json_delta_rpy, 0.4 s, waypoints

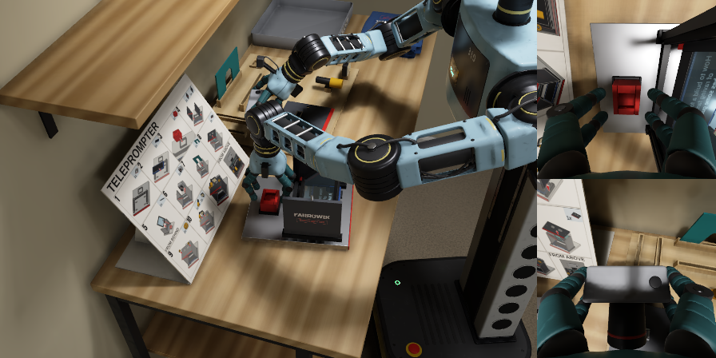R 555 -243 138, 65 -11 -75, -17 -99 0, 94, tips 19 -54 131, 19 56 132, -19 55 132, -19 -55 132. L 537 12 68, 2 0 -100, -98 19 -2, 53, tips 19 35 131, 19 -35 131, -19 -35 131, -19 35 131. Base. Camera 521 958 1024, 1 -72 -69, -100 3 -5

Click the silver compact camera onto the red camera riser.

{"right": {"position": {"x": -1.5, "y": 0.1, "z": 1.8}, "rotation": {"roll": 0.0, "pitch": 0.0, "yaw": -0.5}, "grip": 0.71, "thumb": {"thumb_x": 0.5, "thumb_y": 35.0, "thumb_z": -1.0}, "index": {"index_x": -1.0, "index_y": -55.0, "index_z": -7.0}, "middle": {"middle_x": -1.0, "middle_y": -55.0, "middle_z": -8.0}, "ring": {"ring_x": -1.0, "ring_y": 55.0, "ring_z": -8.0}}, "left": {"position": {"x": 0.0, "y": 0.0, "z": 18.0}, "rotation": {"roll": 0.1, "pitch": 0.3, "yaw": 0.0}, "grip": 0.49, "thumb": {"thumb_x": 0.0, "thumb_y": 0.4, "thumb_z": 0.2}, "index": {"index_x": 0.0, "index_y": -0.8, "index_z": 0.0}, "middle": {"middle_x": 0.0, "middle_y": -0.9, "middle_z": 0.0}, "ring": {"ring_x": 0.0, "ring_y": 1.1, "ring_z": -0.1}}}
